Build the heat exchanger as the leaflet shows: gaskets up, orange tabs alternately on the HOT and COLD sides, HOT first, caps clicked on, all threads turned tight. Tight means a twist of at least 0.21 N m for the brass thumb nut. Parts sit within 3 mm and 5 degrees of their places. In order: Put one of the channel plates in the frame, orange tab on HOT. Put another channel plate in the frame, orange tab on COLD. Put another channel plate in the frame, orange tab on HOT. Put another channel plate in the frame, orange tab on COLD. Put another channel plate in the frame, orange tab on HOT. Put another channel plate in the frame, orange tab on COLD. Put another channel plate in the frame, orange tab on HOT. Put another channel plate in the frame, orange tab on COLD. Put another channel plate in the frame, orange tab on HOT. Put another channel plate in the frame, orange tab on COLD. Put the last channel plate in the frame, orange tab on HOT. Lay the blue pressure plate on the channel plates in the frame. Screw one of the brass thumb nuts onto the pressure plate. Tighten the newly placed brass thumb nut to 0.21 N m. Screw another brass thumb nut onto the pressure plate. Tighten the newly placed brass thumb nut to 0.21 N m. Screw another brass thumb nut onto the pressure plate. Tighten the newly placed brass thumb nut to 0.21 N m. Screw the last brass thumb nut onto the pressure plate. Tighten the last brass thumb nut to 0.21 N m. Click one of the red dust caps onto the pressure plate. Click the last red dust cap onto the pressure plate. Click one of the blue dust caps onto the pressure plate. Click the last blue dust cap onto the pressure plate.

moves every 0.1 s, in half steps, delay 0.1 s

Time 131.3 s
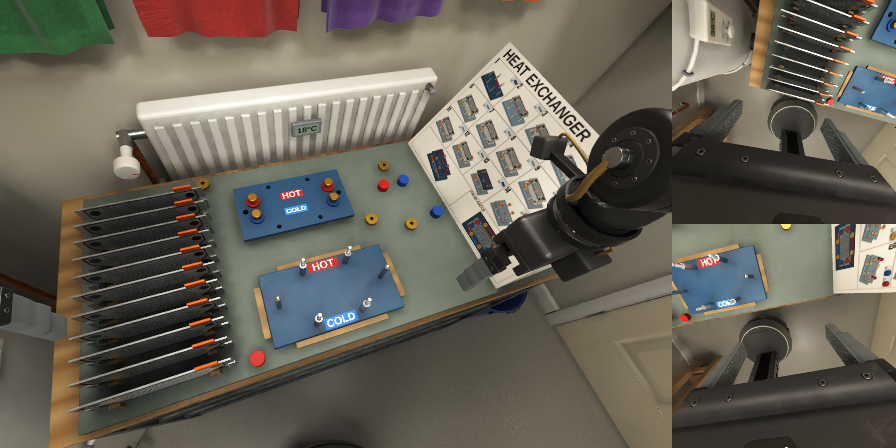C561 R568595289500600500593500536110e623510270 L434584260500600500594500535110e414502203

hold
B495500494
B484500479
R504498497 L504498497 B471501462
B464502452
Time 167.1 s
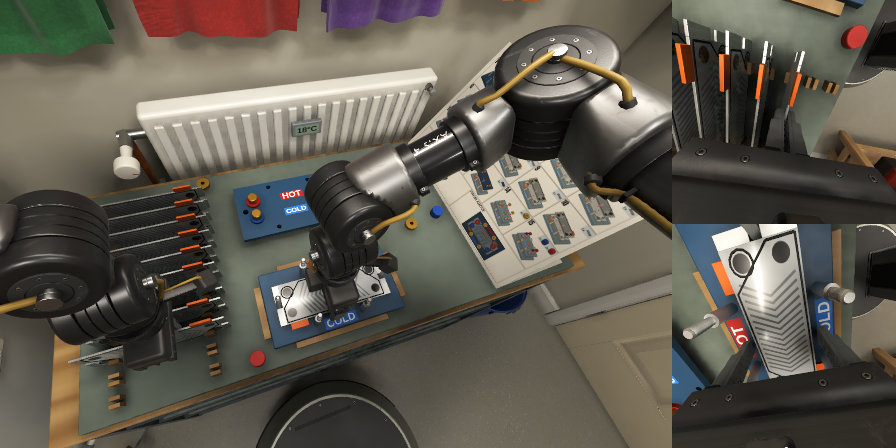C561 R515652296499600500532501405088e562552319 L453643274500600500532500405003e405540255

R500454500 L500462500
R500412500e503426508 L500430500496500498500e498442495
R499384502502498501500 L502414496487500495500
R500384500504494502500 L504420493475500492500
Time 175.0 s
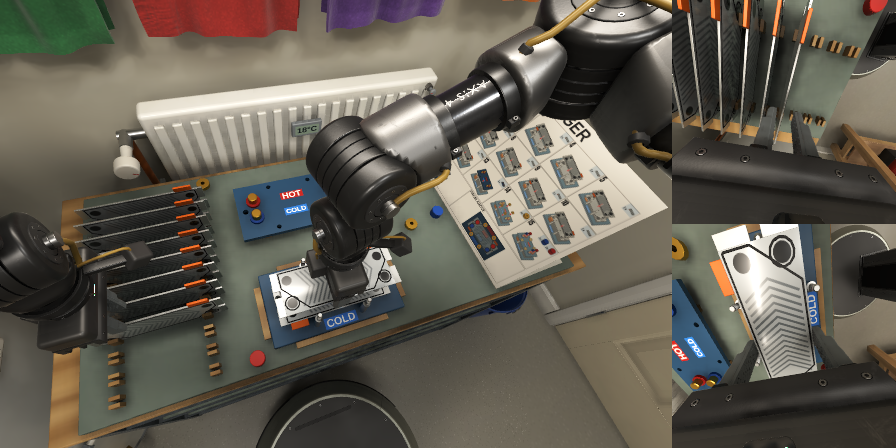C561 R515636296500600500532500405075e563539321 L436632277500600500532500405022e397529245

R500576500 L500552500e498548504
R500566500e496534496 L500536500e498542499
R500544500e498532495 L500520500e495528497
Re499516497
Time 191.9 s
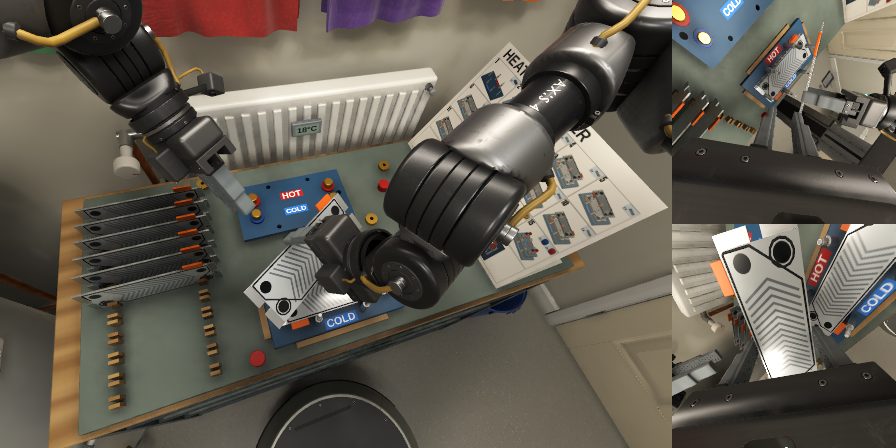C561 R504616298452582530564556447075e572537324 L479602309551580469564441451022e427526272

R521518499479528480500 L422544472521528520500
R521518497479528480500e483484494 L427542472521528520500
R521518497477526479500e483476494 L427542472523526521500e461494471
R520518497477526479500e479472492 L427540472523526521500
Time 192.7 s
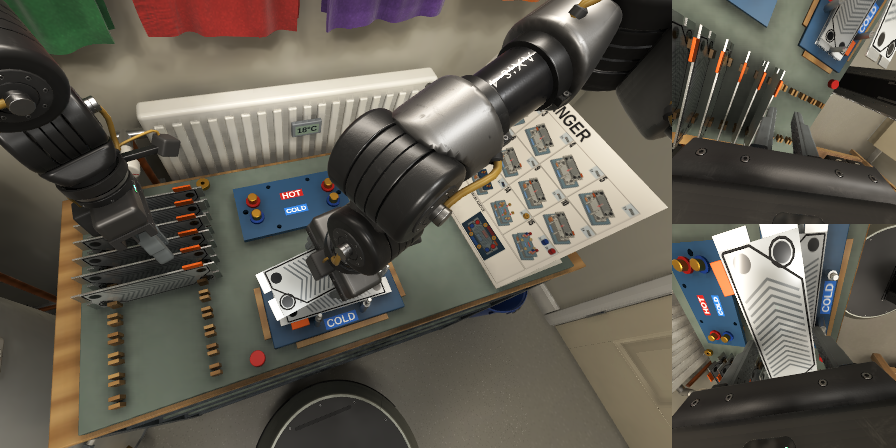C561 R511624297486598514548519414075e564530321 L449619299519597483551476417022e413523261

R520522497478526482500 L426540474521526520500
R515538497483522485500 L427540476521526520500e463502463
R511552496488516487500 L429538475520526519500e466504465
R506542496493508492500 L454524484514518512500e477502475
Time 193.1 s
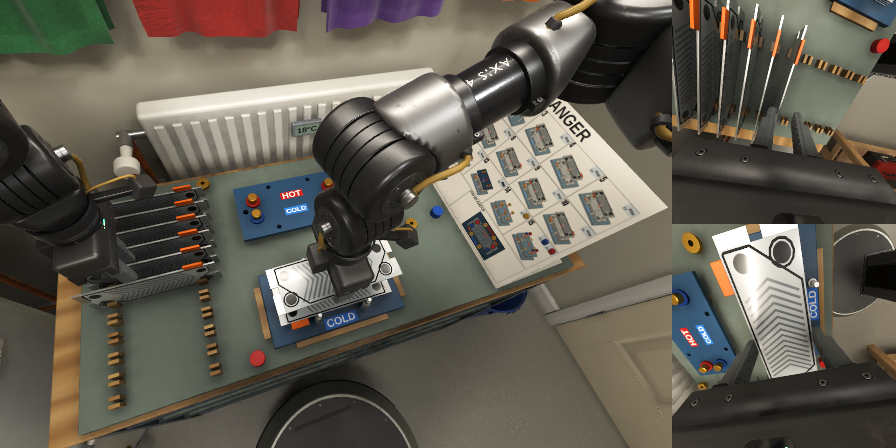C561 R515630297498600502534502406075e565534321 L435627294504600496537495407022e405524254

L481510493
R502502501
L503498499
hold
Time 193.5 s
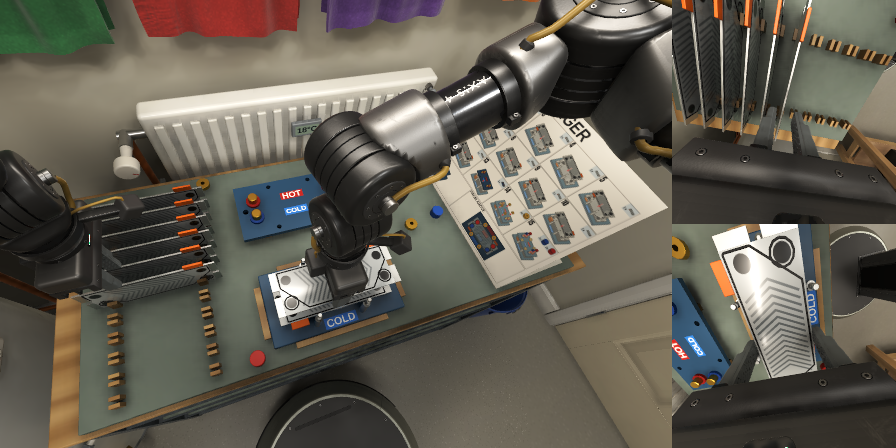C561 R515634296500600500532500405075e563538321 L431629293500600500532500405022e402524251

hold
R500510500 L500524500
R500526500500502500500 L500548500e496550503
R502552501 L501564498e501560507
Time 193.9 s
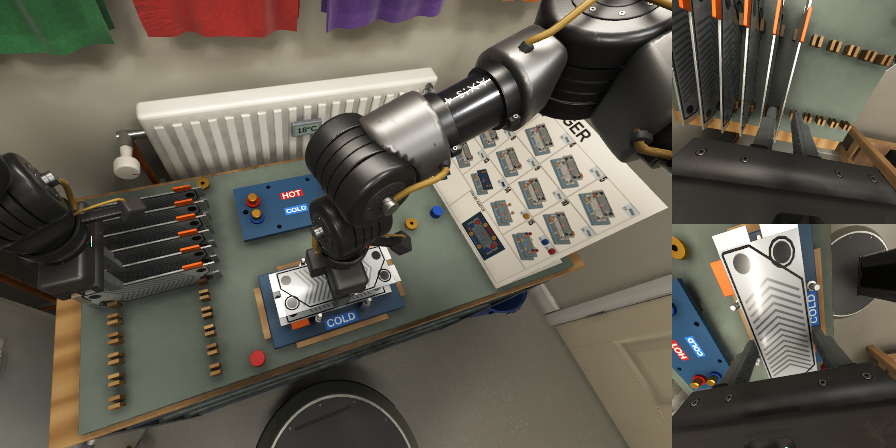C561 R515635296500600500532500405075e563538321 L431631292500600500532500405022e402525251

R500566500 L500558500e500550504
R500564500 L500544500e504532506
R501552498 L501530498e501526503
R500524500 L502510501
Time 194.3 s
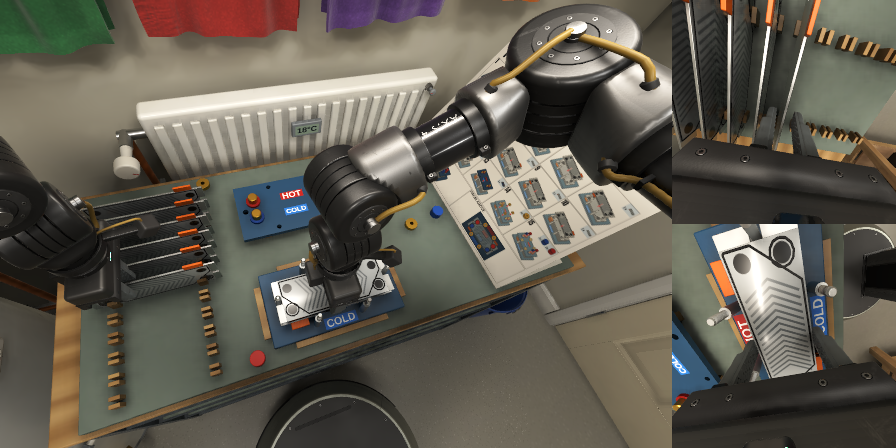C561 R515647297500600499531499405075e563547320 L431642292500600500532500405022e402535252

hold
R500500500 L500500500
R500500500500500500513 L498500499500500500478
hold
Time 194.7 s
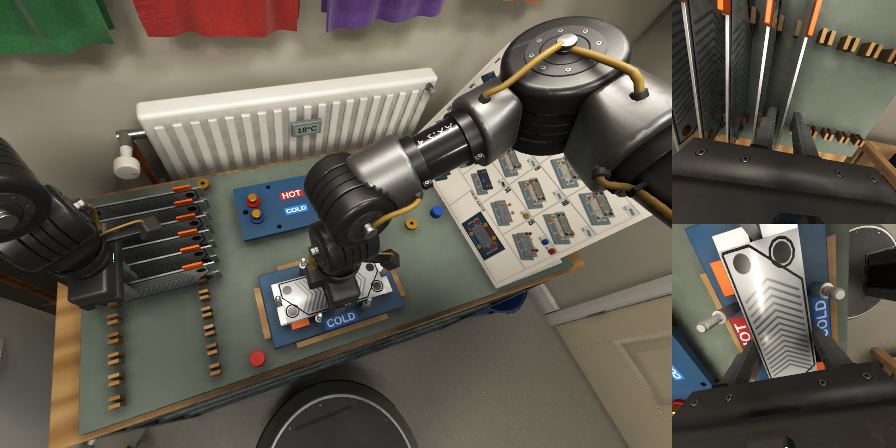C561 R515649296500600500531499405075e562550320 L431643293500600500532500405022e403537252

hold
hold
hold
hold
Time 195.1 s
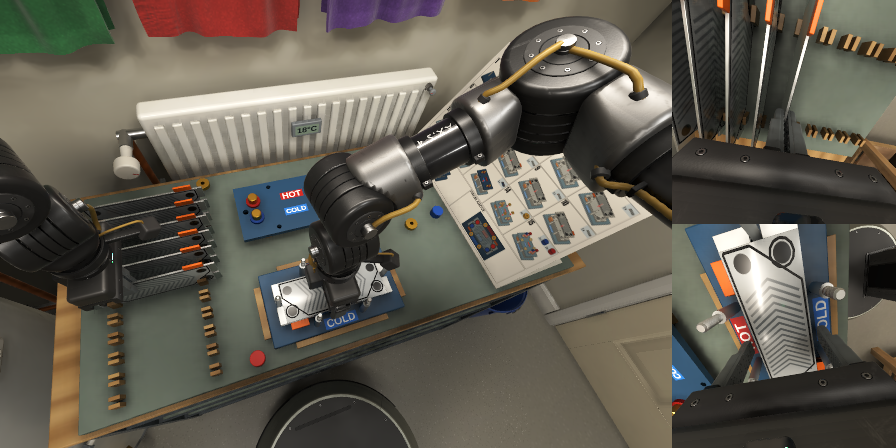C561 R515649296500600500531500405088e562550320 L431643292500600500532500405003e402537252

R500492500 L502494501
R500454500 L502466501
R500412500 L501432498497500501500
R500386500497506501500 L503416490488500496500
R501390498494514504500 L508420479477500493500
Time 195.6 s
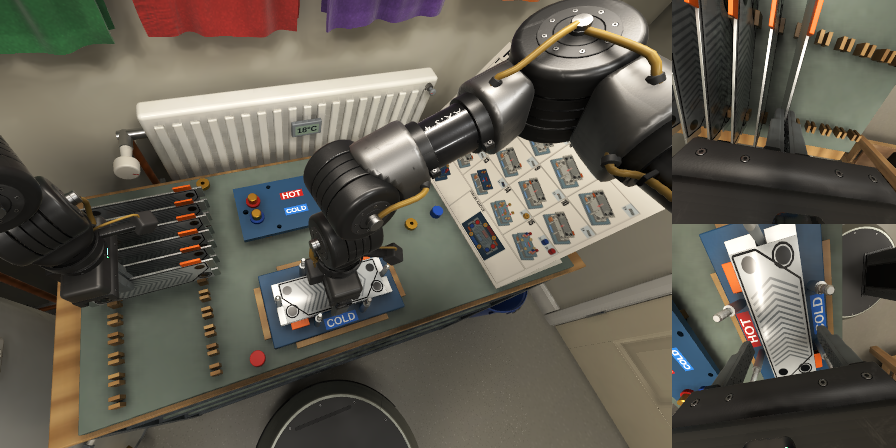C561 R515641297500600500531500405088e563544321 L431637293500600500532500405003e402533251

R498420499490524506500 L510432476468500488500
R497452501487532507500 L514442478464498486500e526466524
R496472503485538508500 L522450480465492485500e530476529
R495474502485538508500 L531454482470486485500e526482524
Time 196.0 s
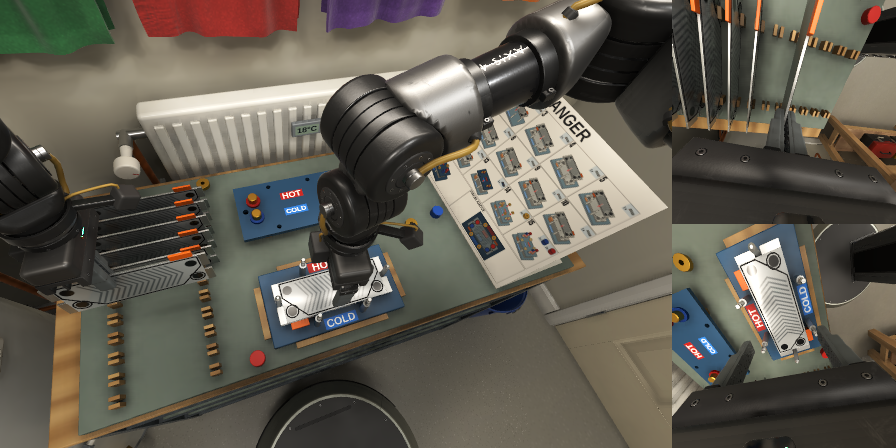C561 R515625296496600495518496402088e569534323 L432623288507598482531480407003e404525253

R496474500485538508500 L543464486477478484500
R495474497487536509500 L552474490483472485500
R494474499487538509500 L556484495488466485500
R496476500485536508500 L557488498491466487500
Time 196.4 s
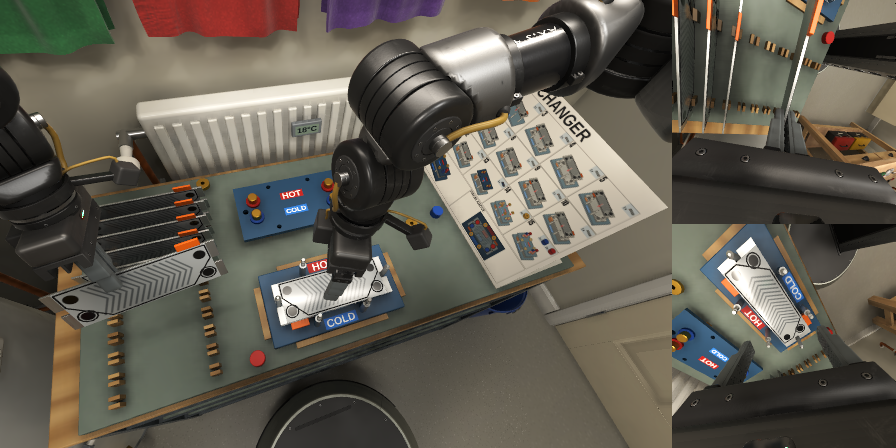C561 R514620297488598487493486401088e577534325 L440616286520592467540462417003e407523256

R495476502485538508500 L558488500492466485500
R495474502484538510500 L560488501492466485500
R495474502486538511500 L559486503492464485500
R495474502487536509500 L560486501493464487500
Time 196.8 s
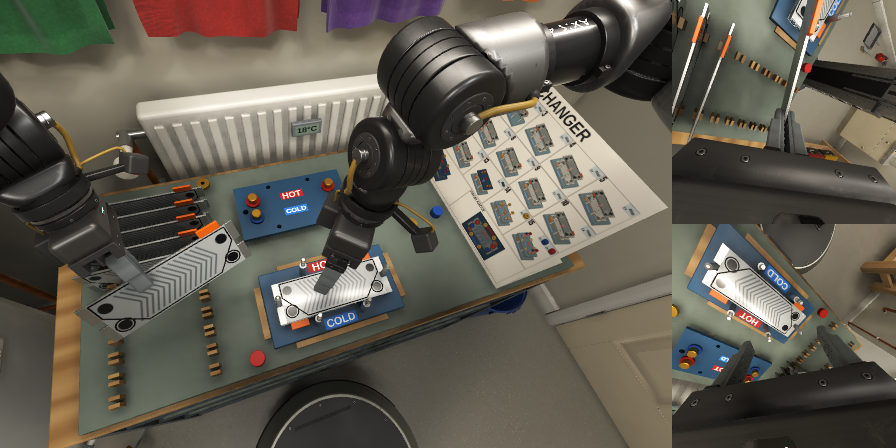C561 R513615297478596482469475408088e585535326 L451614285536588468554453430003e405528254

R495474502487538509500 L559486503493464487500
R492472503485538508500 L557488502492466485500
R494474504485538508500 L557488502492466485500
R494474504485536508500 L557488502492466485500e480530478
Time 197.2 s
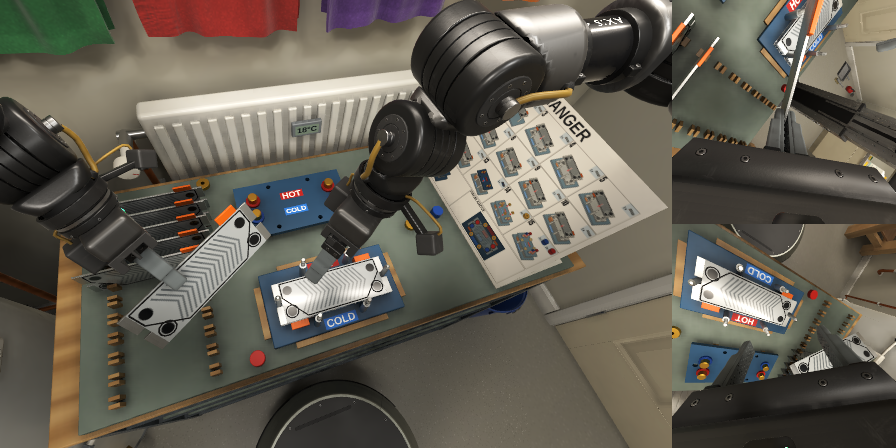C561 R511610297467592480449465421088e592537327 L463611286550583474564444447003e401533250

R495474502486536511500e535502498 L559486503493464487500e480528477
R496472504486538511500 L556486504494464486500e480532477
R496472504487538509500 L556486504494464486500
R496474504485536508500 L556486504492466485500
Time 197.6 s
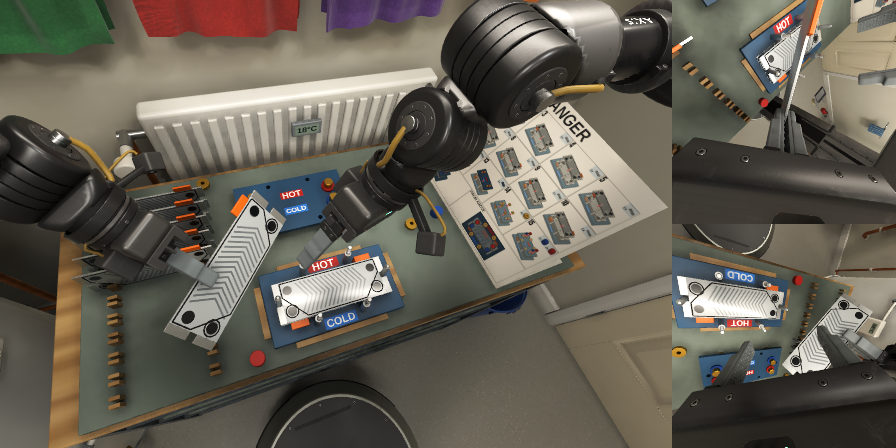C561 R510605298456588480434454440088e599537327 L474609286562577483569436466003e398539246

R494474504485536508500 L556486504492466485500
R496474504485538508500 L555486506492466485500
R495474506487538509500 L555488506494464486500
R491478504487538509500 L555486506491464487500
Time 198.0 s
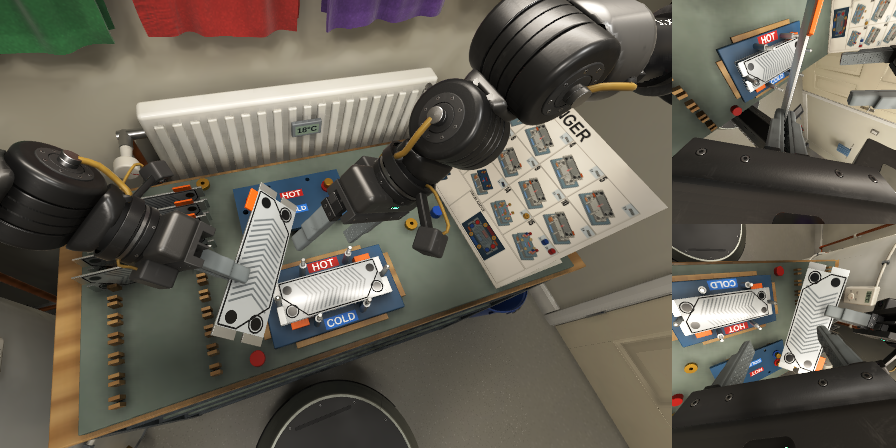C561 R509599299447584484425446463088e605538327 L484607287572570495569428486003e396547242

R477498502487532509500 L554486505491466487500
R465520498490526506500 L551486506494468486500
R471526499494516504500 L535492502496478489500
R485512499
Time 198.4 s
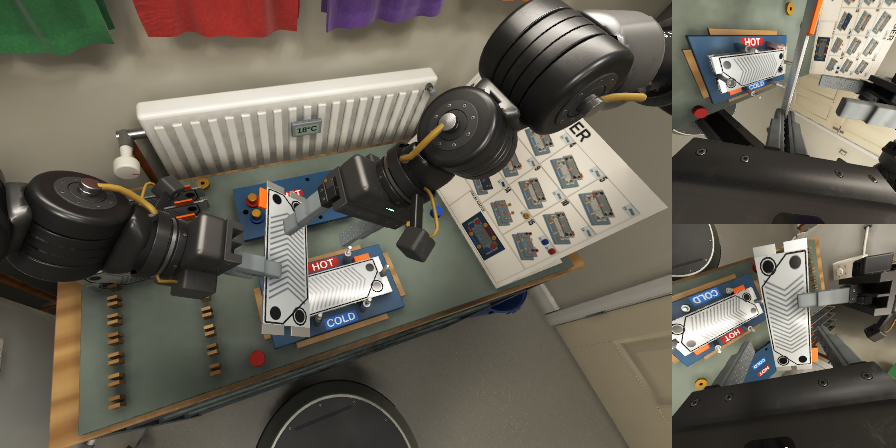C561 R506599300440579490422439485088e605542327 L495604288577563509563423506003e396553240

hold
hold
hold
hold
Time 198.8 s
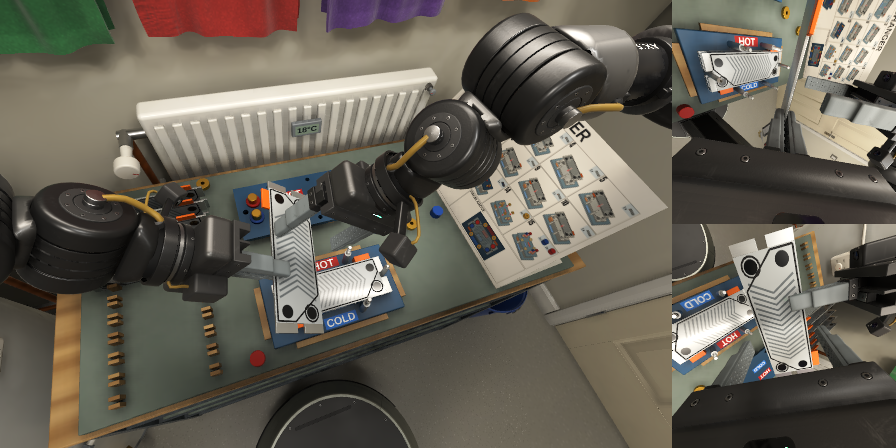C561 R503600299439579491422438488088e604544327 L497604288578561512561421509003e395555239

R486520497
R471538494
R470540494500502500500
R479526498
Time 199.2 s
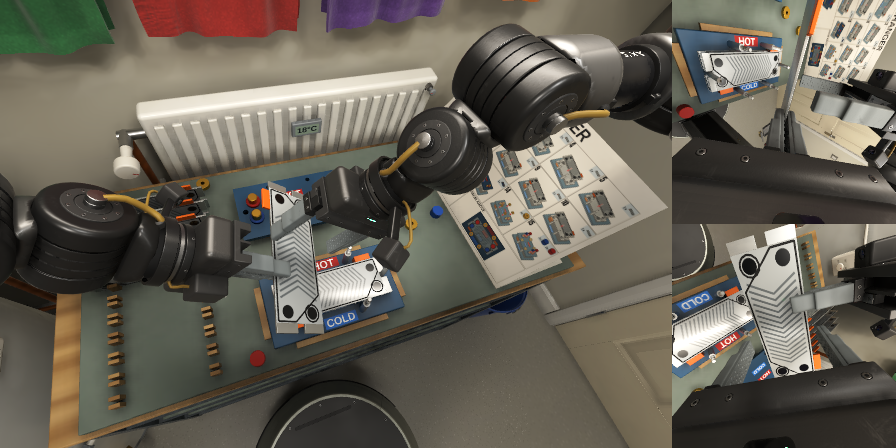C561 R501604299439579491422438488088e601547327 L497604288578562512561421509003e395555239

R489512499
hold
R501500498
R501500498499500502478
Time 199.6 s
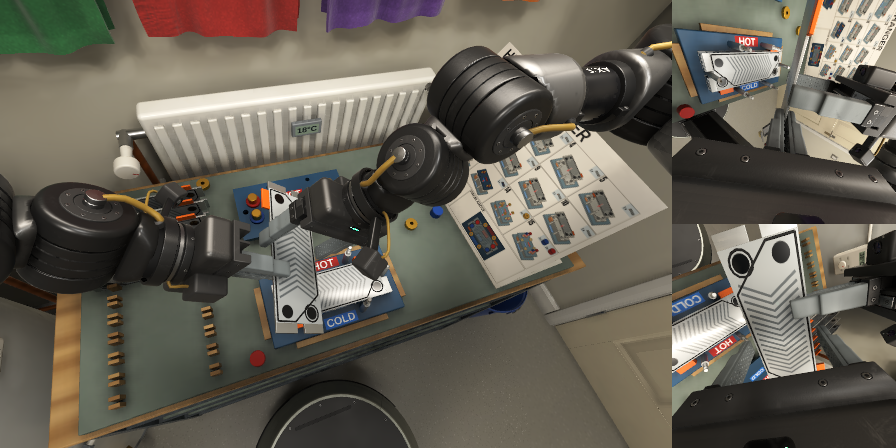C561 R498607299439579491422438489088e598550326 L497604288578562512561421509003e395555239

hold
hold
hold
L500500500500500500519
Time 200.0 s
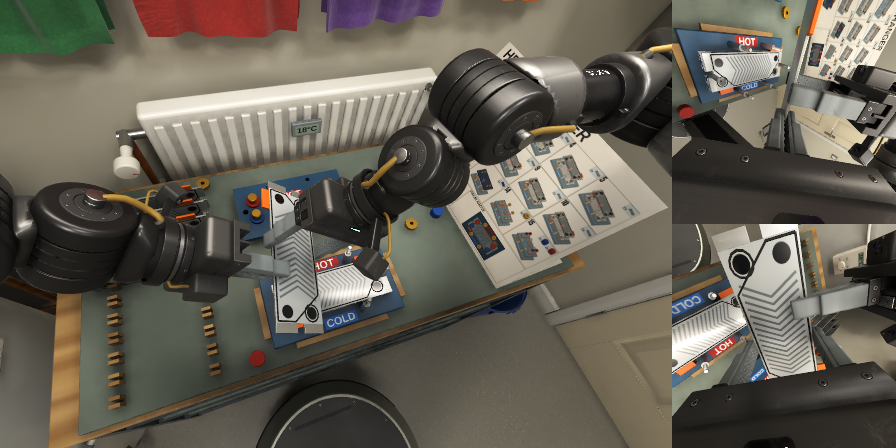C561 R498607299438578491422438489076e599550326 L497604288578562512561421509003e395555239

hold
hold
hold
hold
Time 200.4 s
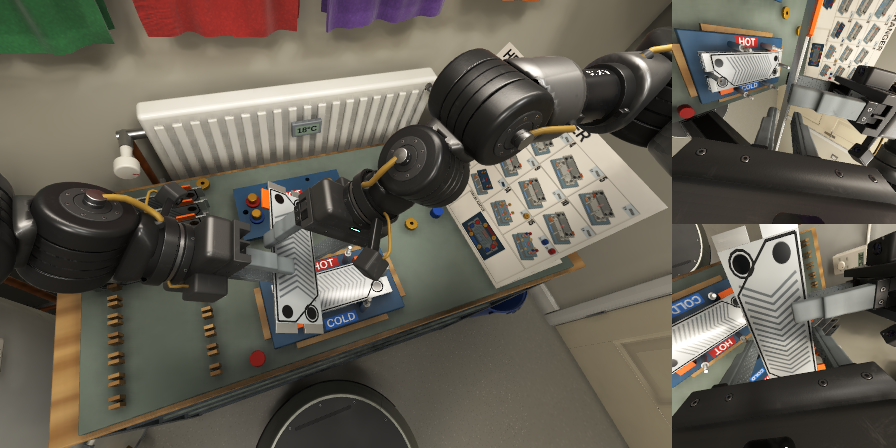C561 R498607299438578491422438489075e599550326 L497604288578562512561421509022e395555239

hold
R504502500501498498500 L496496498
R525520504504490497500 L469478495501502503500e482470482
R545538505506482496500 L438460493503506504500
R542538501512472495500 L432470497506514510500
R525522495513466493500 L447496502509522513500
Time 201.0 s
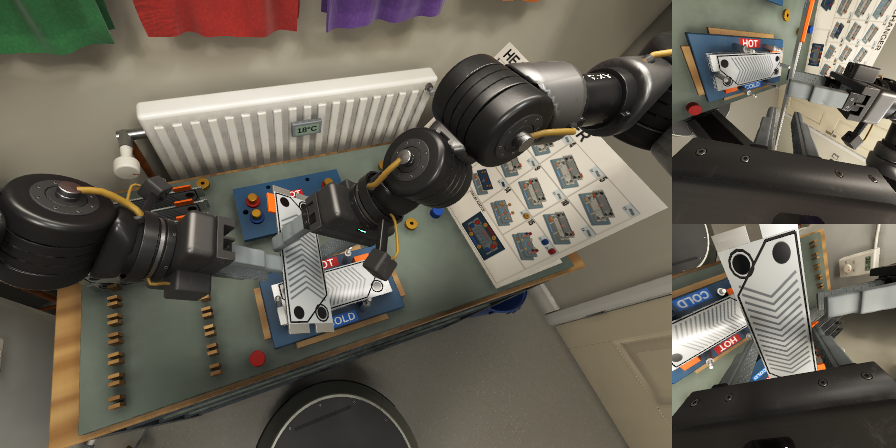C561 R502611299440580489422439483075e602552326 L491600288577562511562422508022e393550236

R512512495515464492500 L460518509509528518500
R508514497514464489500 L462526512511530519500
R506512496514462489500e470474505 L464528513511530519500
R509512496513462491500e473474504 L468526511512528520500
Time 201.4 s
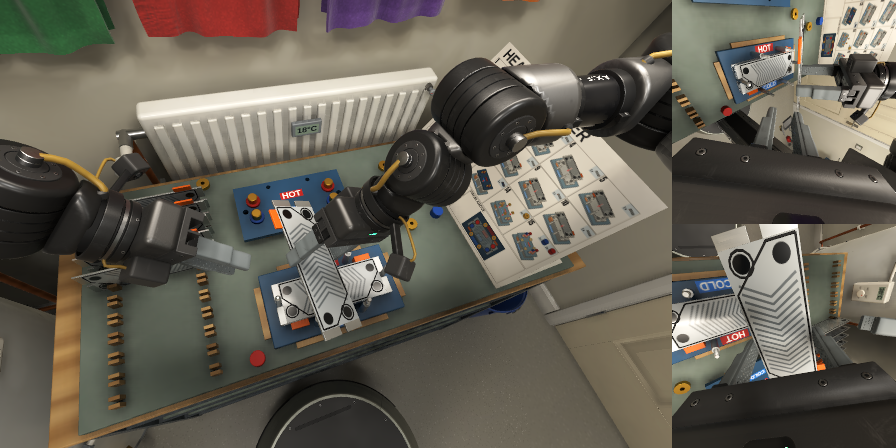C561 R506615298448584484426446460075e601550326 L482602289572570503570429492022e393545238

R510510494515462492500 L466524510512528522500
R510510494515462492500 L466524510512530522500
R509512496515462492500 L464526513511530519500
R508512497513462491500 L464526513511528519500
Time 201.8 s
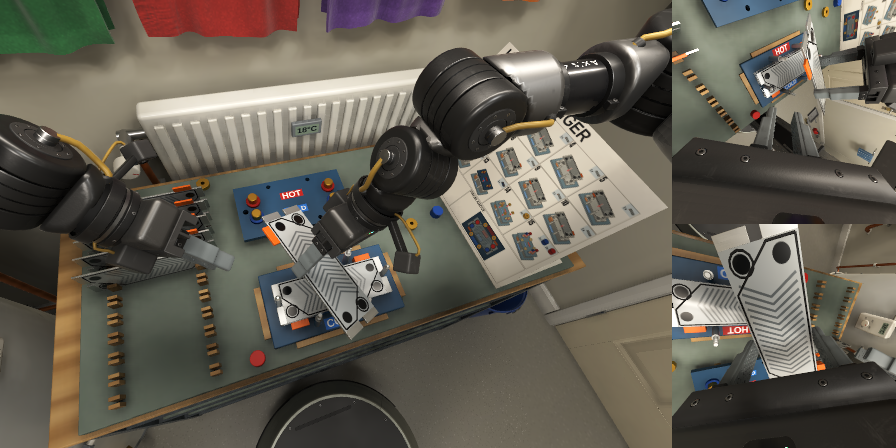C561 R508617297458589480436456437075e595546327 L475606291562579496575440472022e396540244

R510514498514464489500 L464526513511528519500
R511512496516464490500 L464524513512528520500
R511510496515462492500 L465524511512530520500
R510510498515462492500 L464524513512530520500e520476526
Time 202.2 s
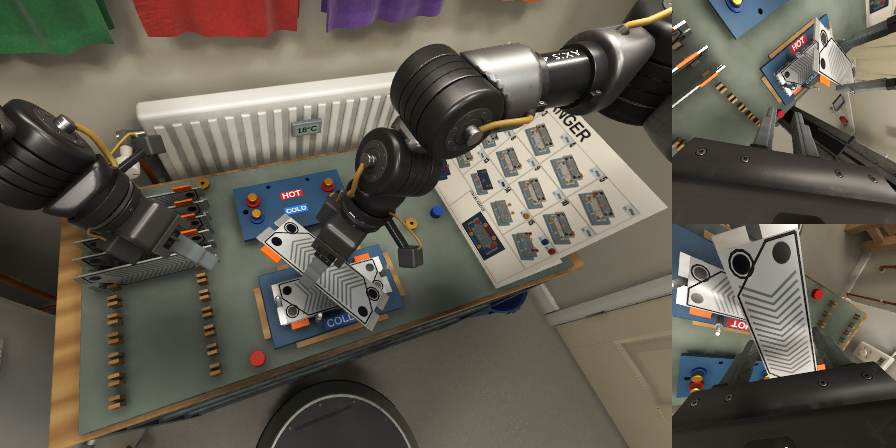C561 R509620297469593480452466419075e589543327 L468612294550586491574452454022e400537249

R508512497513462491500 L464526513510528521500e524474528
R510512498513464491500 L463524515510528521500e520480526
R508510497513464491500 L463524515512528520500e521488520
R510512498516462490500 L463524515512530520500e521492520
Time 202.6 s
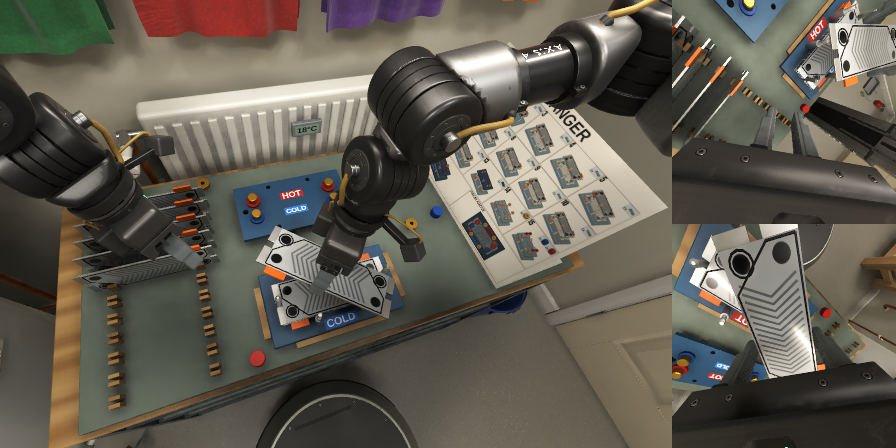C561 R511622296479596482473477407075e582539326 L461616297537592489569465436022e405532254

R507510499516462490500 L464524513512528520500e516486517
R509510500515462492500 L463522515511528519500e516490517
R510512498513464491500 L463524515511528519500e519494516
R510512498515462492500 L463524515511530519500e513494513
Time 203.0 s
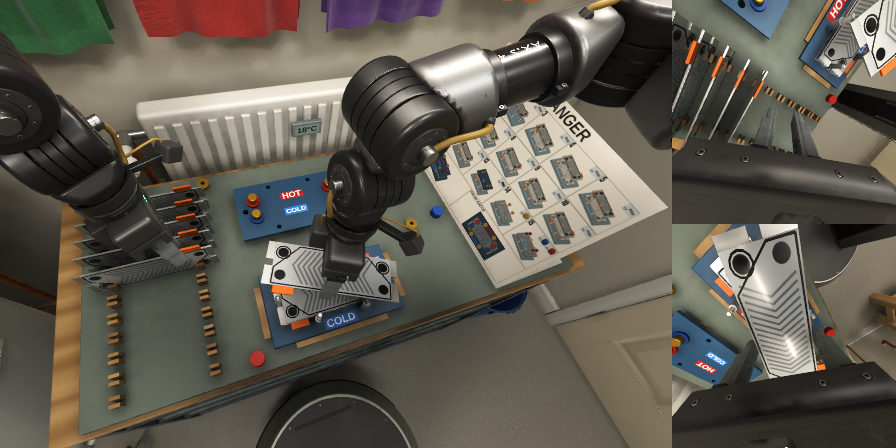C561 R513624296489599488497488401075e574536324 L454621300523597491558479422022e408530258

R509508500515462492500 L465522516512530520500
R509512500515464492500 L465522516512528520500
R507532499511470492500 L465524516512528520500
R504548500508478493500 L467522517511526519500
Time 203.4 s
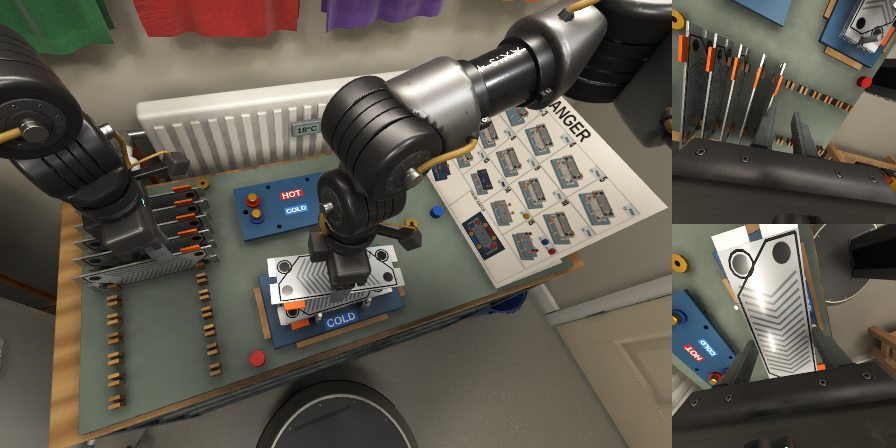C561 R515627296497600496521497402075e567534323 L447626303509600495543492410022e411530260

R502540501504488496500 L478514512507518513500
R502518501503494499500
hold
L501498498
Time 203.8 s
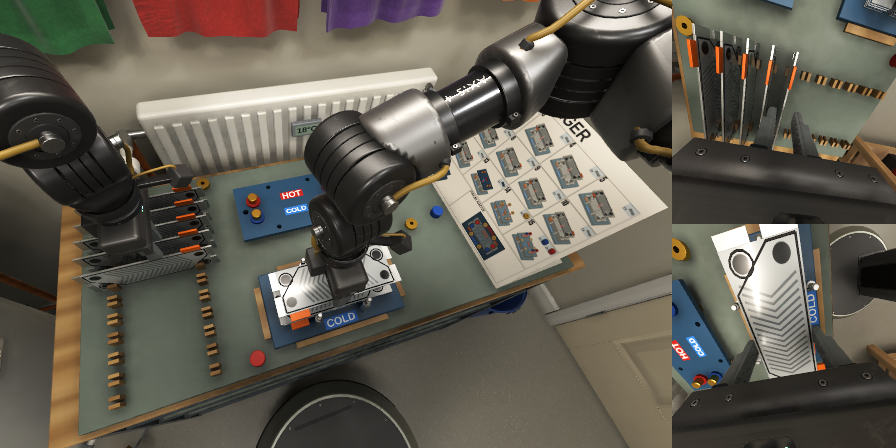C561 R515634297500600500532500405075e563538321 L442629305500600500532500405022e412530261

hold
hold
R500512500 L500524500
R500526500 L500548500
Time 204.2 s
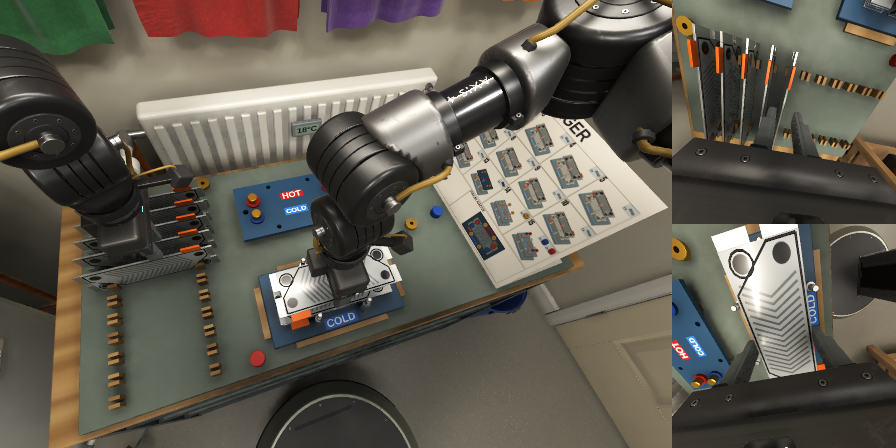C561 R515634296500600500532500405075e564538321 L442629305500600500532500405022e412530261

R500548500 L501564498
R499562502 L500558500
R500562500 L501544498
R501546498 L501528498
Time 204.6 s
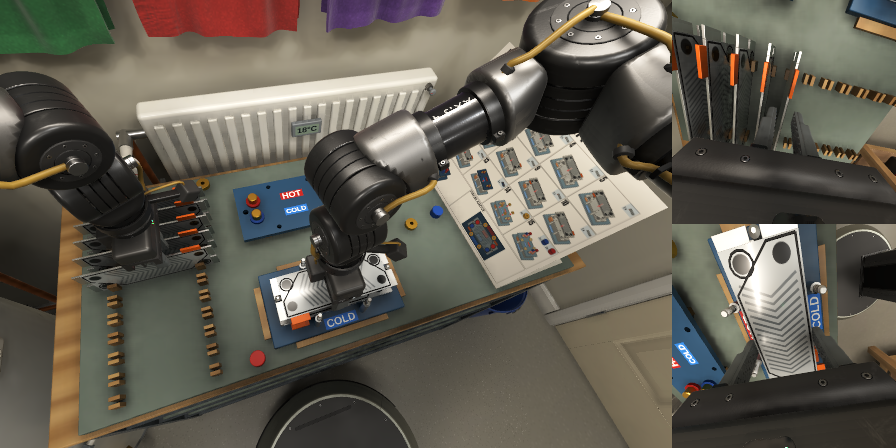C561 R515642297500600500532500405075e563544321 L442639305500600500532500405022e413537263

R501524498 L500514500
L500506500
hold
R500500500500500500513 L500498500500500500478
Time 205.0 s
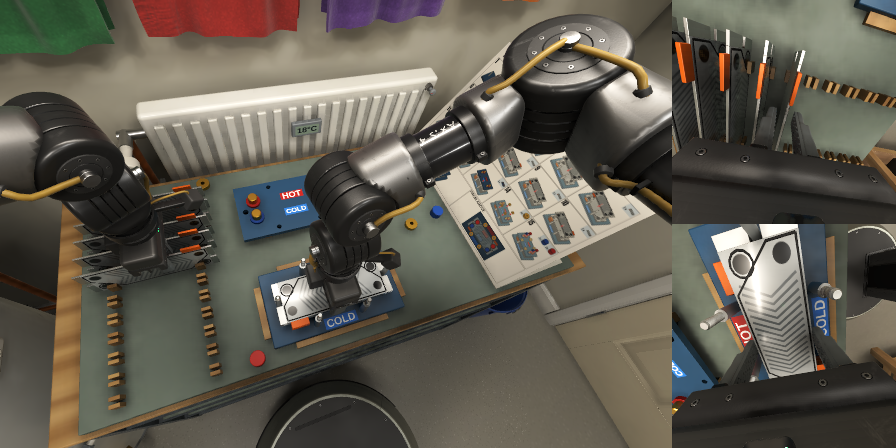C561 R515648296500600500532500405075e563549320 L442643305500600500532500405022e414540263

hold
hold
hold
R500492500 L500494500
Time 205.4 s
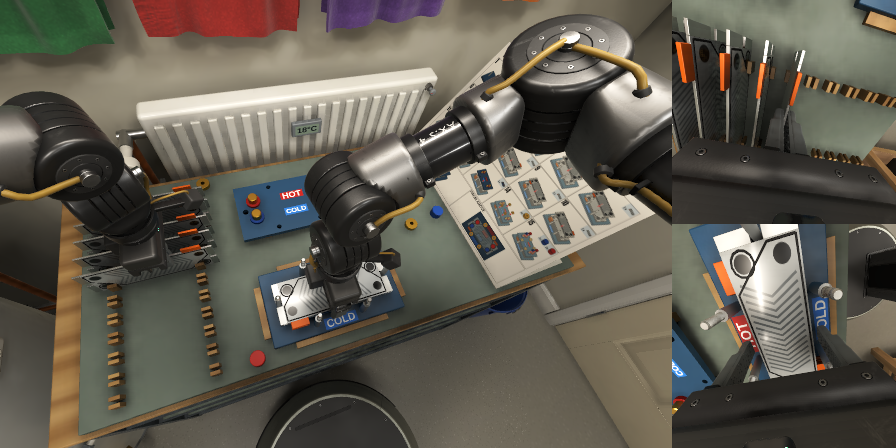C561 R515648296500600500532500405088e563549320 L442643305500600500532500405003e414540263

R500456500 L501464498
R500414500 L502430496498500499500e492446494
R498390499503496504500e506410510 L507414481487500495500
R498390499508490506500 L513418466473500491500
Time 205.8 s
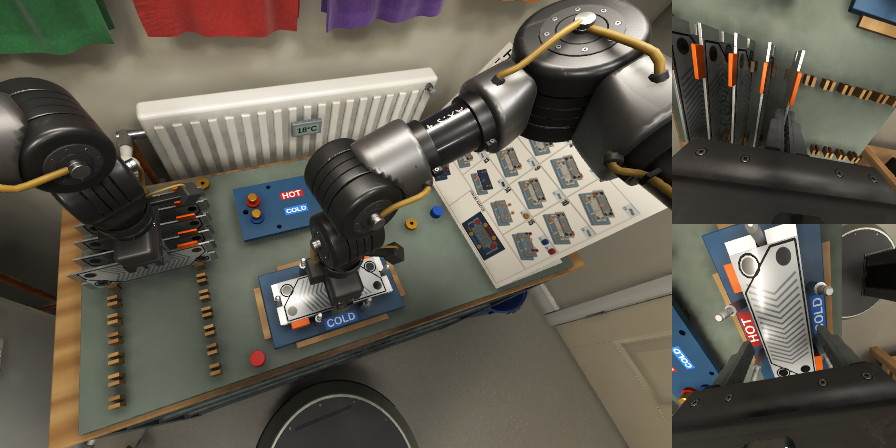C561 R515641297500600500532500405088e563544321 L442637305500600500532500405003e413536262

R494414499514482512500 L519430458466500487500
R491440500519478516500 L521440459463498485500
R488458501520474519500 L532446467463492485500e532466521
R488460501521474520500 L548452480465486485500e540470527
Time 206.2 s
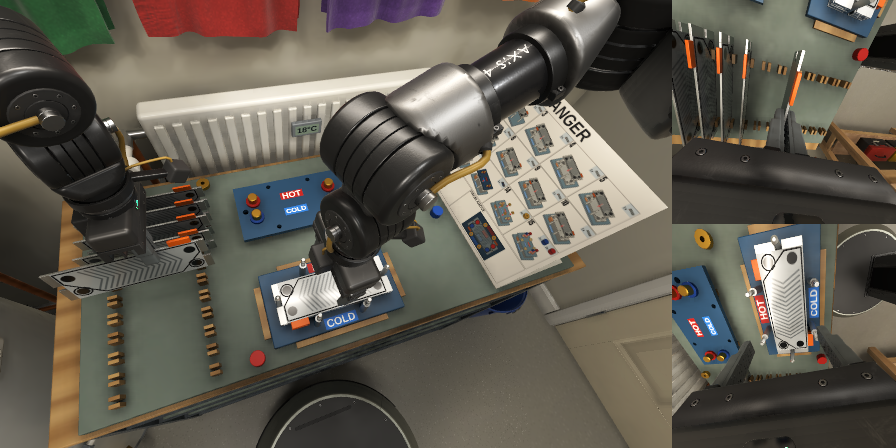C561 R514623296492599508541511409088e565529321 L445623298507598481532479407003e415527263

R489460499521472520500 L564460499474478485500e542486528
R489458499521472520500 L576468514479470485500e540496527
R489462499522474518500 L579476522482466486500e535504524
R487460500522474518500 L579478525484466487500e528510521
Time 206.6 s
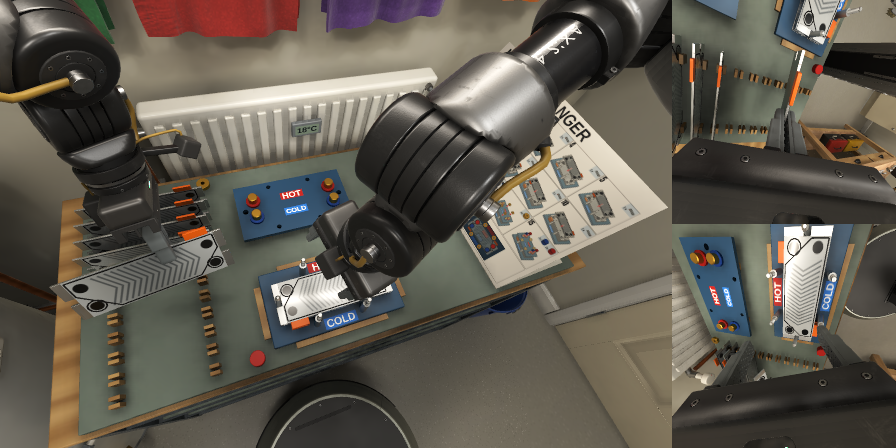C561 R512615296476595520554530421088e567524321 L456615296521591464541459418003e422523268

R487460498521474520500 L580478527485466486500e522518518
R487460498521472520500 L580478527485466486500
R488460496521472520500 L580478527485464486500
R488460496521474520500 L580478527487464487500
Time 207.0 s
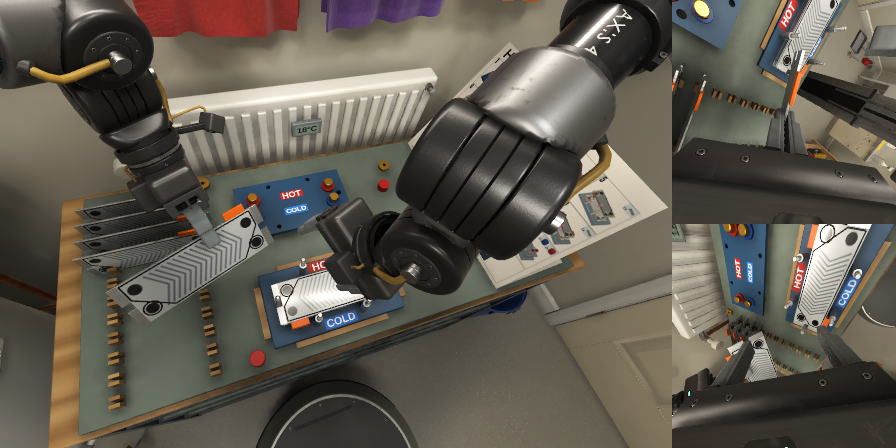C561 R509608296461588528562548437088e569520322 L472610302538584462553446435003e428526272

R488458496523474521500 L580478527485466486500
R486462497521474520500 L578476528485466486500
R471484503519476516500 L579476529485466486500
R460506513515480514500 L576478527487466487500
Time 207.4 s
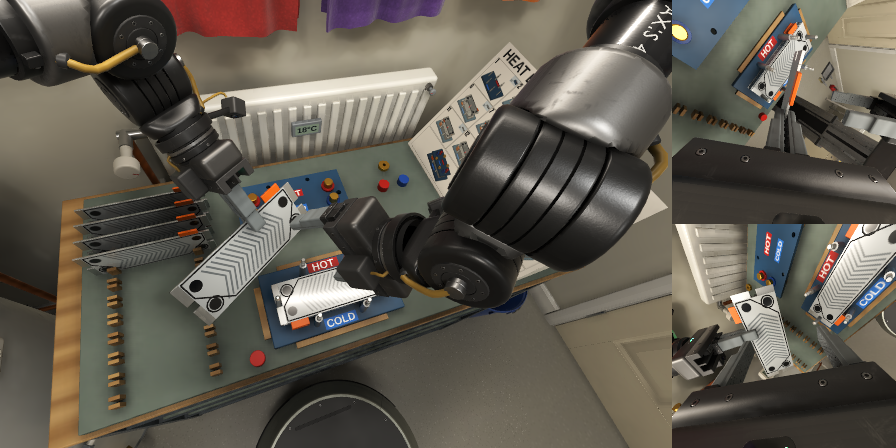C561 R507600296444577531564564458088e573520323 L487606307554576464561436454003e430532274

R467514512 L551486519491478491500
R485508508504496504500
hold
hold
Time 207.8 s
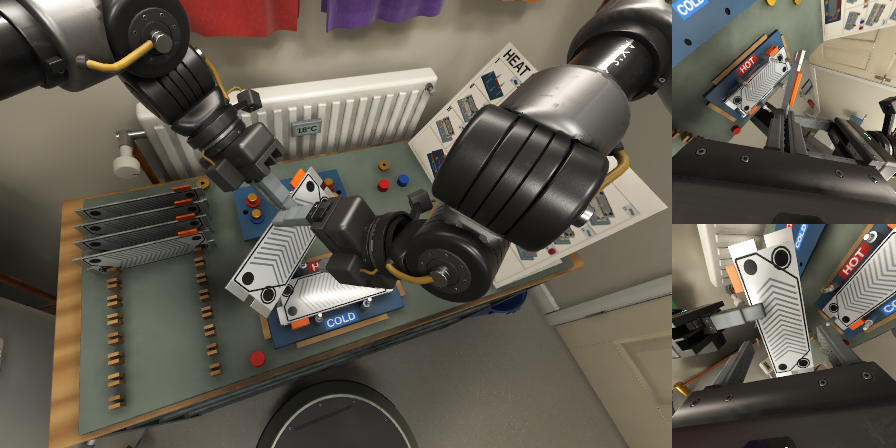C561 R501601298437571531563571468088e578530325 L498603311563571469563429469003e431538274

hold
hold
L502500501
R502502501
